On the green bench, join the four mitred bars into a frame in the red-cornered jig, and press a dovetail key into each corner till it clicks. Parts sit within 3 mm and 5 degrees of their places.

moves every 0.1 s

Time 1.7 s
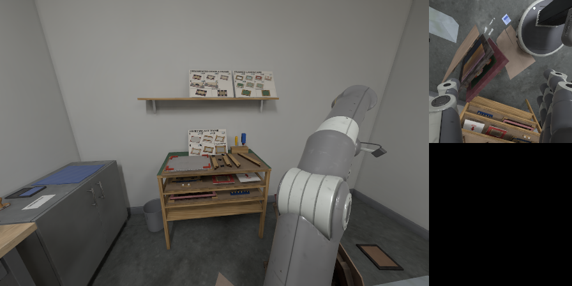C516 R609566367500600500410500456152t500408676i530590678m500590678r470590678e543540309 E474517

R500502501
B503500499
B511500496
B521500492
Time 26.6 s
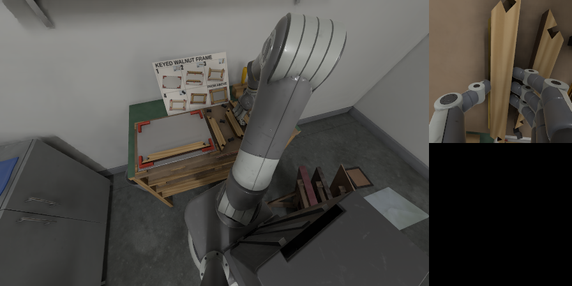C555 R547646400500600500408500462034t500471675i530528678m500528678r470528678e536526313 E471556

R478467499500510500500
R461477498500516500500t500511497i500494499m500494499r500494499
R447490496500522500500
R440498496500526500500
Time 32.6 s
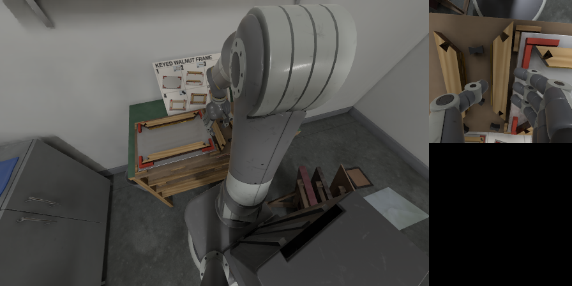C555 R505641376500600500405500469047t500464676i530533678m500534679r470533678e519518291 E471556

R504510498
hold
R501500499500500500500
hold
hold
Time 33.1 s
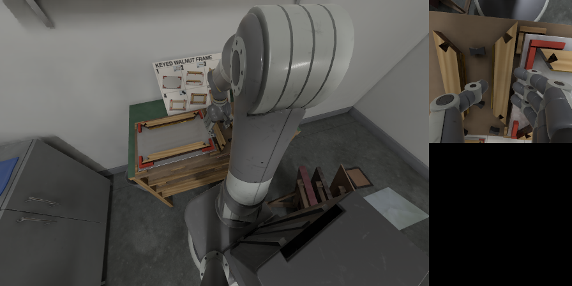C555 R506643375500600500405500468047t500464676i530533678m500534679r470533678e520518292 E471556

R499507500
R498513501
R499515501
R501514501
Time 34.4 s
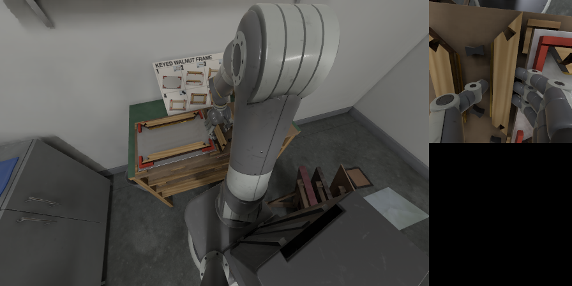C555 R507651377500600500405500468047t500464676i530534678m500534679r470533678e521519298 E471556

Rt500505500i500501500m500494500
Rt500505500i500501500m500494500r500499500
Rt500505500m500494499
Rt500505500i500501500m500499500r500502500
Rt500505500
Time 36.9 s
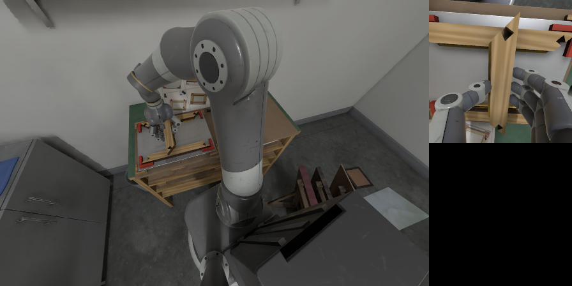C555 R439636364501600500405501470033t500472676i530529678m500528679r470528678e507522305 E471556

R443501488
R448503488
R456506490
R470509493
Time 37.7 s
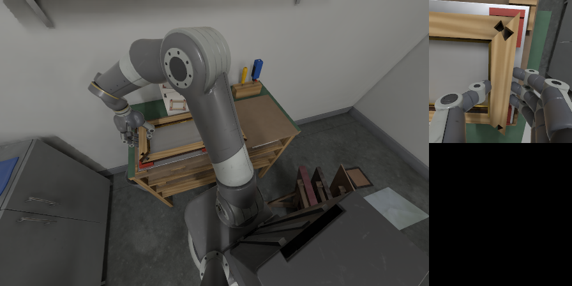C555 R411641358500600500404500471033t500472676i530529678m500528679r470528678e493530317 E471556

hold
hold
hold
R499504499
R498508499
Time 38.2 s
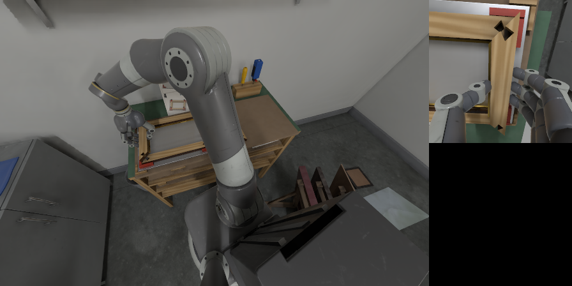C555 R411641358500600500404500470033t500472676i530529678m500528679r470528678e493530317 E471556

R499511499
R500511498
R501512499
R501512499
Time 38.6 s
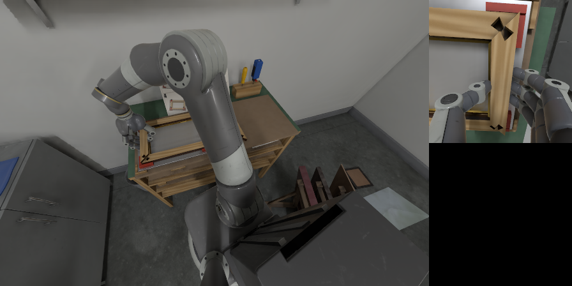C555 R410646358500600500404500470033t500472676i530529678m500528679r470528678e492531319 E471556

R501507499
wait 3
R501501499t500505499i500498500m500495499r500497500
Rt500499500i500499500m500499500r500499500
Rt500499500i500502500m500502500r500502500
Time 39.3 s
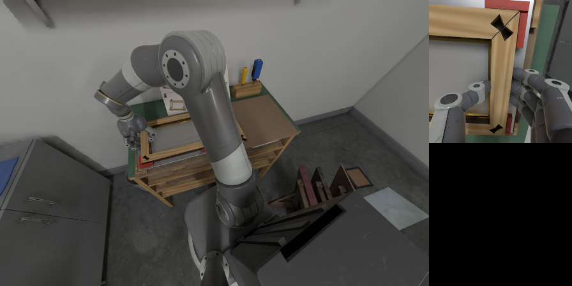C555 R410648358500600500404500470036t500470676i530529678m500529679r470529678e491532319 E471556

Rt500497500i500503500m500503500r500503500
Rt500497500i500504500m500504500r500504500
Rt500495500i500504500m500505500r500504500
Rt500495500i500502500
Rt500497500m500502499
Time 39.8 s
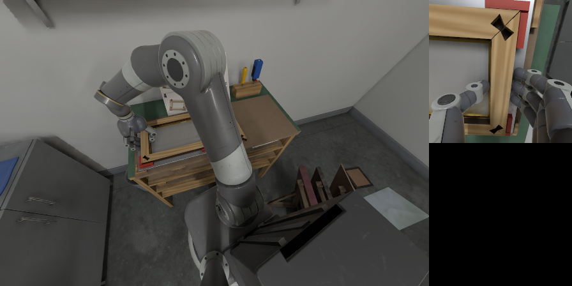C555 R410648358500600500404500470045t500466676i530534678m500534679r470533678e491532319 E471556

Rm500500499
hold
R500494499
R500484499
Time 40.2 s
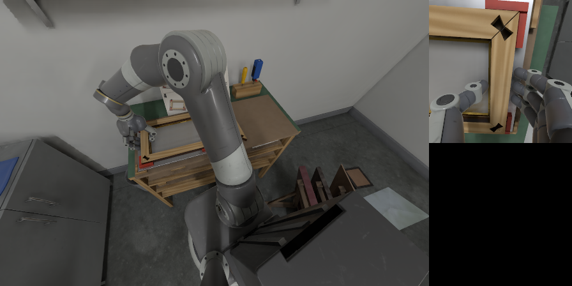C555 R410646358500600500404500471046t500464676i530534678m500534678r470534678e492532319 E471556

R511476502
R529475507
R545481513500499500500
R556491516
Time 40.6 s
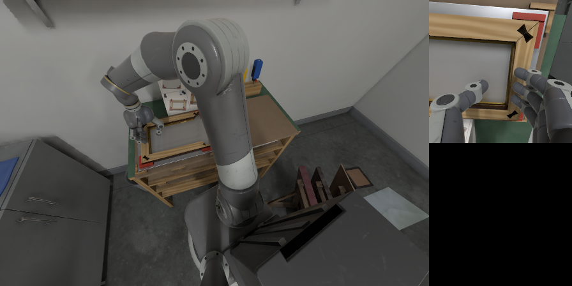C555 R424637363500600500405500470046t500464676i530534678m500534678r470534678e500526312 E471556

R562498517
R564500518
R564500518
R564500518
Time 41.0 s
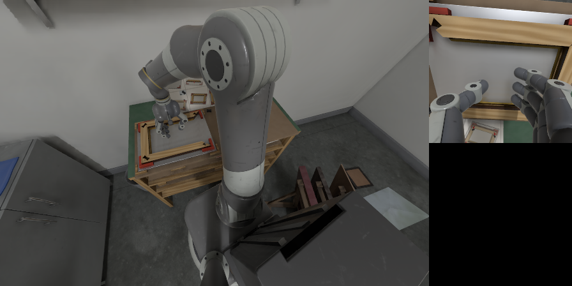C555 R452636370499600500405499469046t500464676i530534678m500534678r470534678e511521303 E471556

R563500518
R564501518
R564501518
R564500518
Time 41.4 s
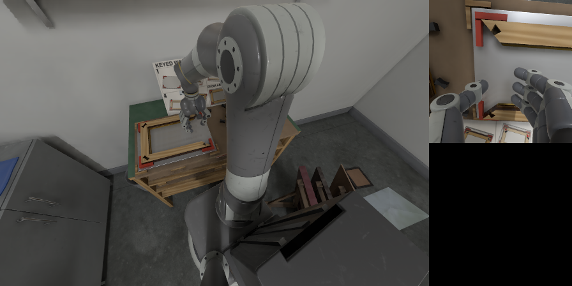C555 R480636379499600500405499469046t500464676i530534678m500534678r470534678e516519297 E471556

R564500518
R563501517
R564501518
R564501518
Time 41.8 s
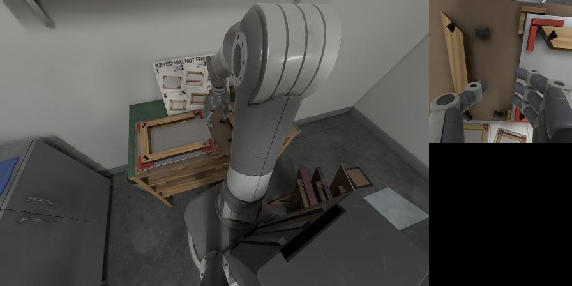C555 R508636387499600500405499469046t500464676i530534678m500534678r470534678e521519298 E471556

R560503517
R554507515
R542511511
R524515506501499499500
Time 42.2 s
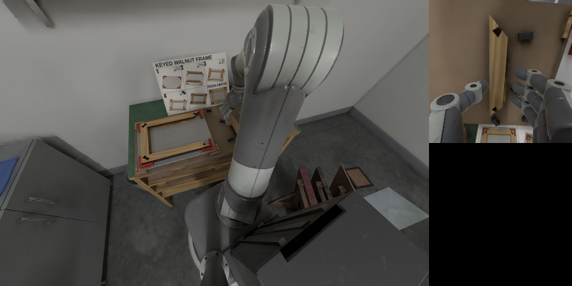C555 R529640392499600499405499469046t500464676i530534678m500534678r470534678e526521304 E471556

R510513502
R503507500
hold
hold
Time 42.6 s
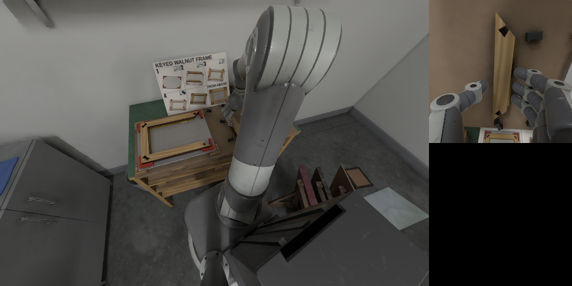C555 R531643393500600500405500469046t500464676i530534678m500534678r470534678e527522306 E471556

hold
R499509499e505505513
R499517499
R500520499
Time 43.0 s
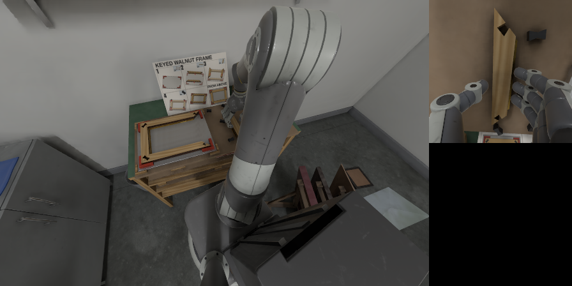C555 R530646393500600500405500469046t500464676i530534678m500534678r470534678e528522308 E471556

R500516498
R501509498
R501503499
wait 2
Rt500505500i500495500m500495500r500494500
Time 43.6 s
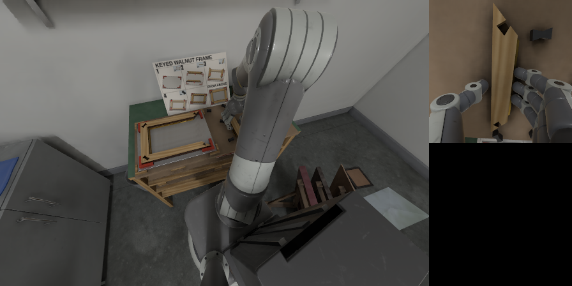C555 R530650393500600500405500469046t500464676i530534678m500534678r470534678e529523310 E471556

hold
Rt500505500i500495500m500495500r500494500
Rt500505500i500495500m500495500r500494500
Rt500505500i500495500m500495500r500494500
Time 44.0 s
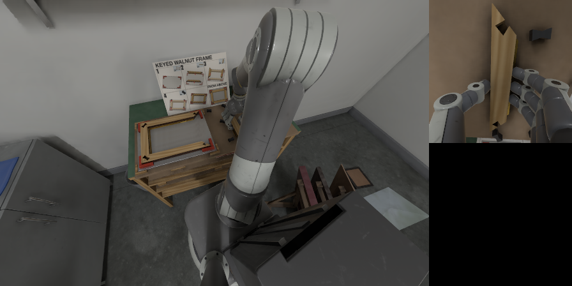C555 R530650393500600500405500469035t500469676i530529678m500528678r470528679e529523310 E471556

Rt500500499i500499500m500499500r500494499
Rt500504498i500498499m500499499r500497498
Rt500509497i500496499m500497499r500495498
Rt500513496i500494498m500495498r500494498
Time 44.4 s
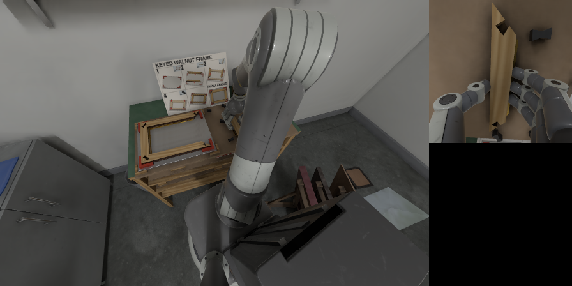C555 R530650393500600500405500469034t500470675i530528678m500528678r470527678e529523310 E471556

hold
R500495499
R500484499t500511497m500494499
R494474497
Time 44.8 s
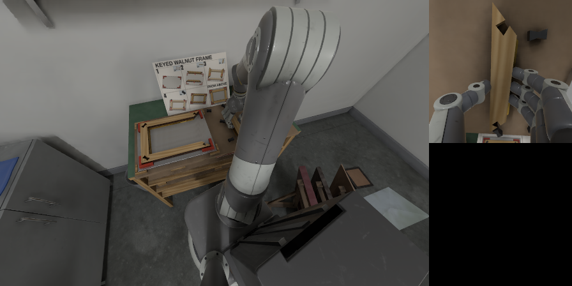C555 R530647393500600500405500469033t500471675i530528678m500527678r470527678e528522308 E471556

R483468495500501500500
R467473492
R451486487
R441496485
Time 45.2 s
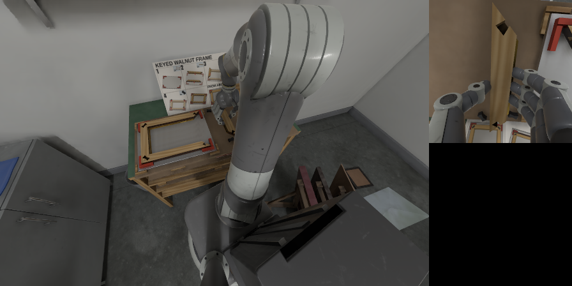C555 R513637389500600500405500470033t500471675i530528678m500527678r470527678e523520300 E471556

R438499484500501500500
R441501485
R446504486
R458507489
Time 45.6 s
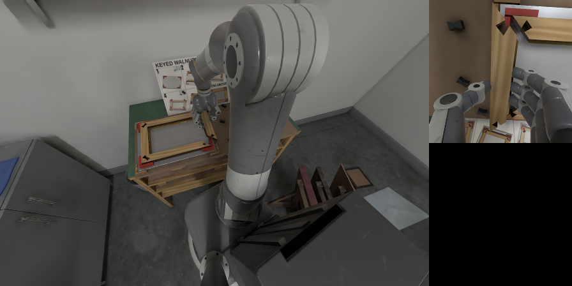C555 R488637383501600501404501471033t500471675i530528678m500527678r470527678e518520299 E471556

R473510493
R487509496
R496505498
hold
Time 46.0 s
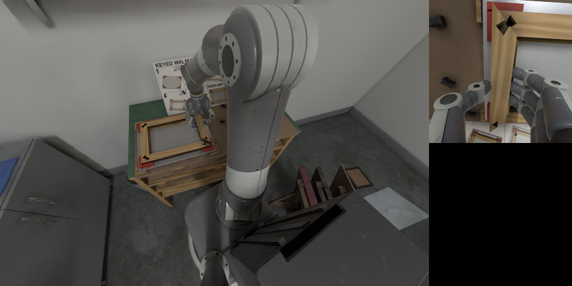C555 R482640382501600500404501471033t500471675i530528678m500527678r470527678e517520301 E471556

hold
hold
hold
R500504499
R499508498
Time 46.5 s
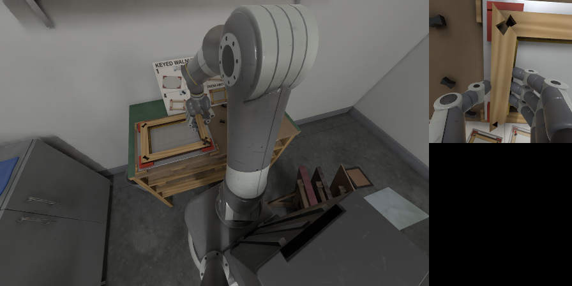C555 R482641382500600500404500471033t500471675i530528678m500527678r470527678e517520302 E471556

R500511498
R500512498
R501512499
R501510499
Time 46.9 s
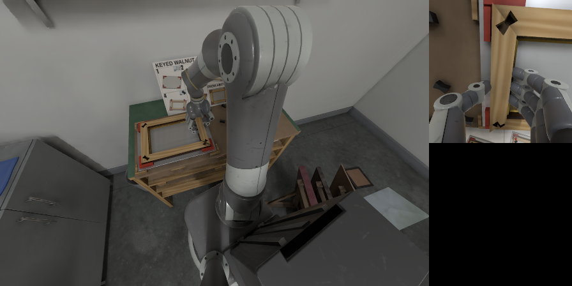C555 R482646382500600500404500470033t500471675i530528678m500527678r470527678e517521305 E471556

R501506499
hold
hold
Rt500505499i500497499m500497499r500497499
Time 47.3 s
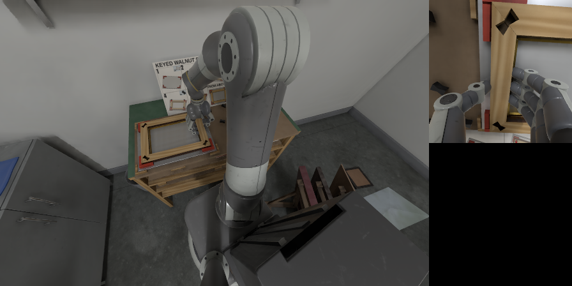C555 R482647382500600500404500470033t500471675i530528678m500527678r470527678e517521305 E471556

Rt500499500i500499500m500499500r500499500
Rt500499500i500502500m500502500r500502500
Rt500498500i500503500m500503500r500503500
R501501499t500497500i500504500m500504500r500504500
Rt500494500i500505500m500506500r500506500
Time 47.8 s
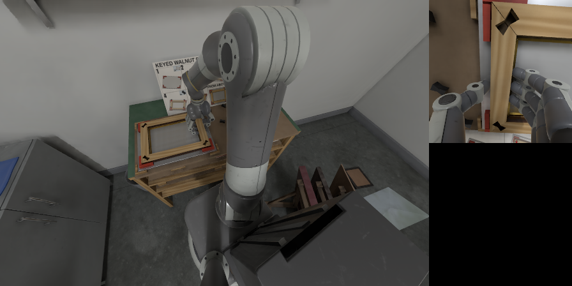C555 R482647382500600500404500471039t500468676i530530678m500530678r470530678e517521305 E471556

Rt500495500
Ri500503500
hold
hold
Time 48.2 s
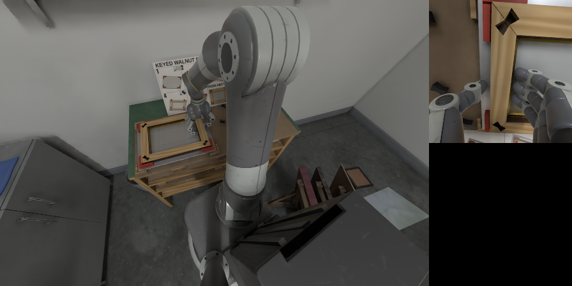C555 R482648382500600500404500470048t500463676i530534678m500535678r470534678e517521305 E471556

R500495499
R501485499
R501478499
R501478499
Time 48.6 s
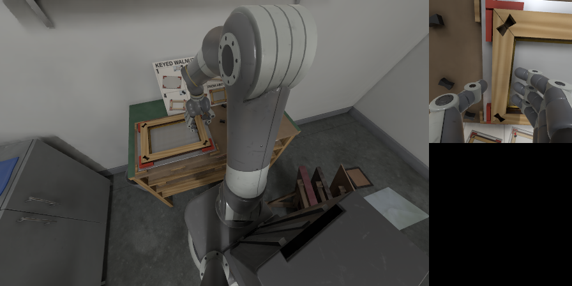C555 R482641382500600501404500470048t500463676i530535678m500535678r470535678e517520302 E471556

R500485499
R500493499
hold
hold
R501501499i500501500r500501500
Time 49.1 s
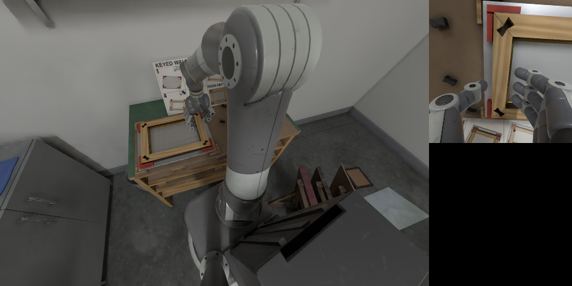C555 R482638382500600501404500470048t500463676i530535678m500535678r470535678e517520300 E471556

Rt500492503i500514503m500508502r500513502
Rt500474506i500542502m500526505r500537503
Rt500456503i500564494m500538503r500571490
Rt500454497i500567480m500545497r500566483
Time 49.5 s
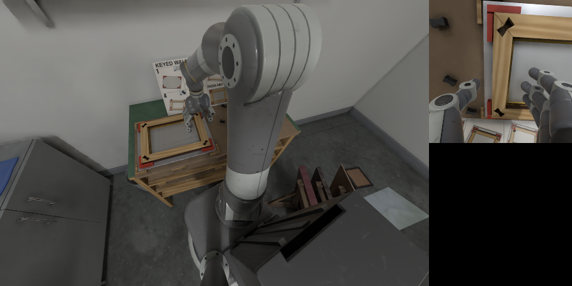C555 R482638382500600500404500470095t500441681i530575681m500559683r470574681e517520300 E471556

Rt500469495i500540483m500532495r500544481
Rt500485496i500520488
Rt500491497i500511492r500513490
Ri500509493
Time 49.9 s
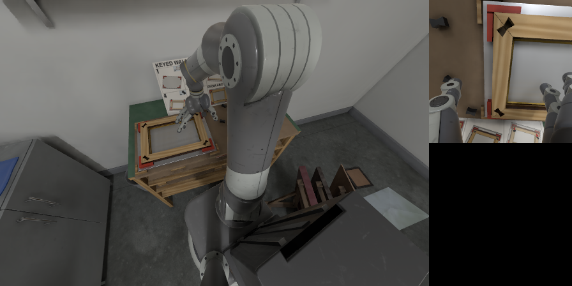C555 R482638382500600500404500470152t500412677i530616664m500590678r470617663e517520300 E471556

R502500500500499500500t500501499i500507494m500496500
R506500507500497500500t500511500m500488500
R512500516500495500500t500512500m500488500
R521500528500491500500t500510499m500490499
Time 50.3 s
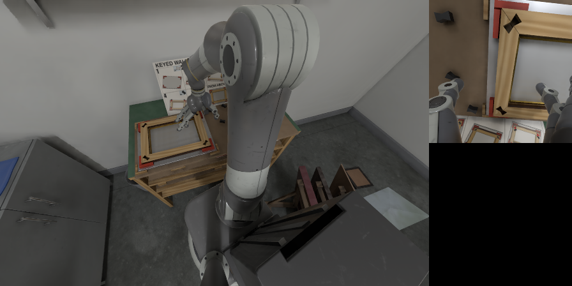C555 R484637386500600500406500466138t500418677i530624657m500579679r470624657e518520302 E471556

R528500538500487500500t500507499m500490499
R532500545500485500500t500507500m500489500
R534499548500484500500t500506500m500488500e516519545
R535499549500484500500t500507500m500487500
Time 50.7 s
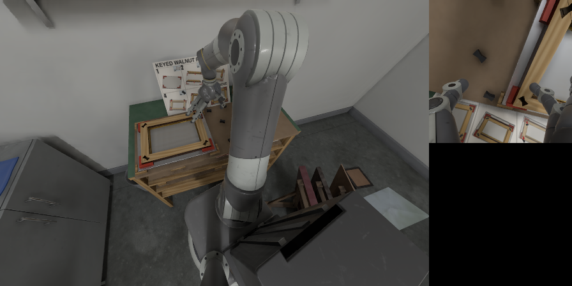C555 R496637402500600500414500449120t500425676i530625657m500568678r470624657e523525316 E471556

R535500549501484500500t500507500m500488500
R533502547501485500500t500508499m500488500
R531504543501486500500t500508499m500488499
R525512534501489500500t500509500m500488495
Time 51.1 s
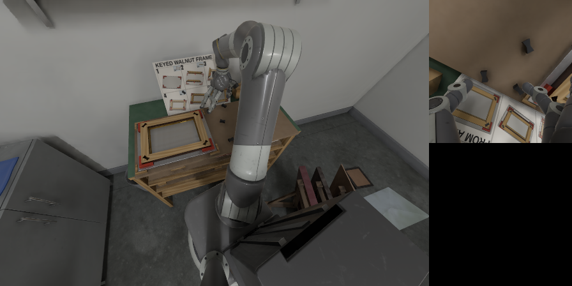C555 R512637426500600499431499428093t500435676i530625657m500551678r470624657e530535332 E471556

R518520524501492500500t500509500m500488489
R508522511t500510500m500487484
R502519502t500510500m500489488
R500511498t500510499m500490493
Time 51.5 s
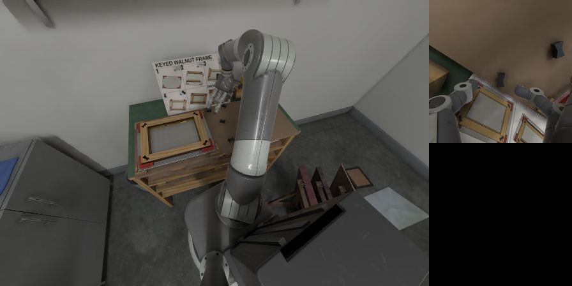C555 R517646432499600499436499423065t500445676i530625657m500534662r470624657e533541339 E471556

Rt500512492m500490498
Rt500512487m500494499
Rt500512484m500495500
Rt500511488m500496500
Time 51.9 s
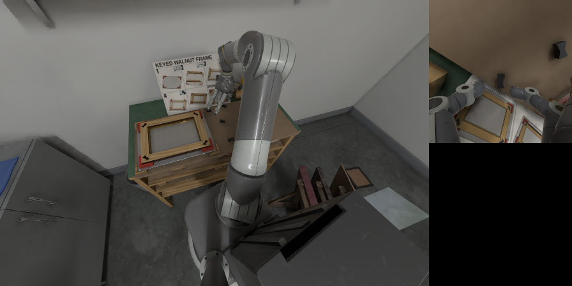C555 R517647432500600500436500423041t500461664i530625657m500525660r470624657e533541339 E471556

Rt500509494m500497500
Rt500507498
Rt500505500
Rt500505501
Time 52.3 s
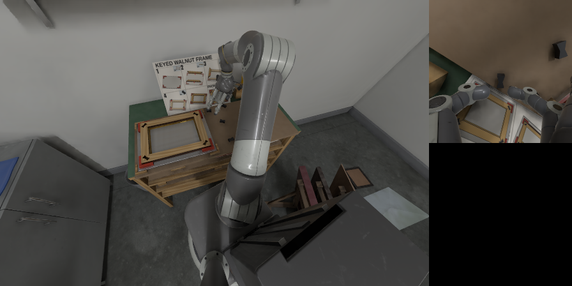C555 R517647432500600500436500423028t500470657i530625657m500522660r470624657e533541339 E471556

R500502499t500503500i500500501m500498499
R500509499t500503500m500499500
R500516499t500501500i500499501m500497499
R500518498t500504499i500494505m500494498r500495505
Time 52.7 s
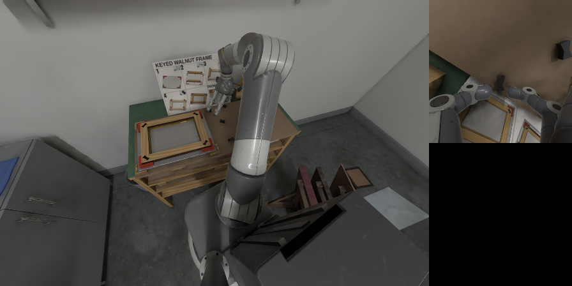C555 R517649432500600500436500423024t500473658i530625657m500521660r470624657e533542340 E471556

R500515498t500501500i500500499m500499500r500501500
R501508499t500501500i500502498m500503501
R501503499
hold
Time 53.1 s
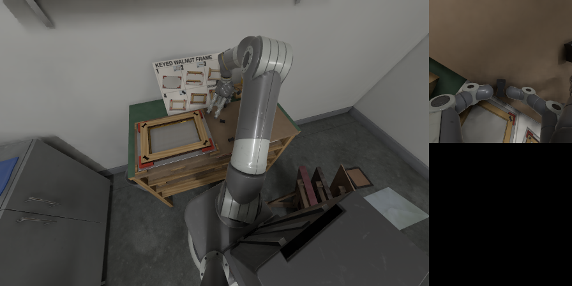C555 R517654432500600500436500423022t500475658i530624657m500521660r470624658e533543341 E471556

hold
R500500499t500504500m500496500
Rt500505500
Rt500505500m500495500
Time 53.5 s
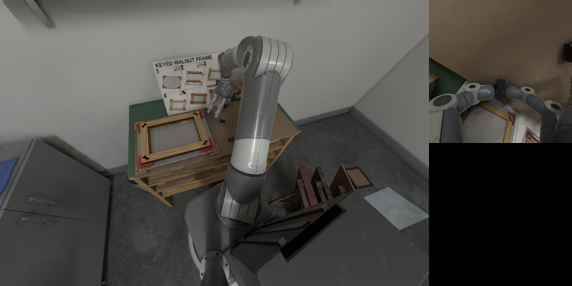C555 R517654432500600500436500423018t500478658i530625656m500519660r470624658e533543341 E471556

Rt500504500m500495500
Rt500503500m500495500
Rt500503500m500495500
Rt500504500m500495500
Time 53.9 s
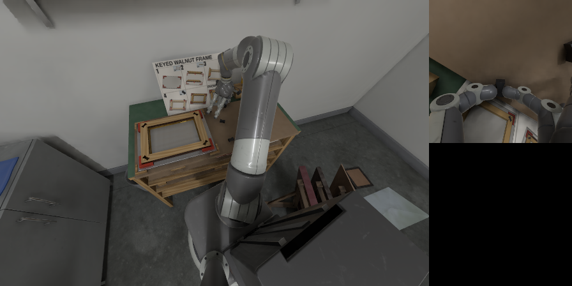C555 R517654432500600500436500423008t500482658i530625656m500513660r470624658e533543341 E471556

Rt500504500m500495500
Rt500504500m500499500
Rt500501499i500499502m500497498
Rt500502497i500495505m500494496r500497503
Ri500493506r500492507
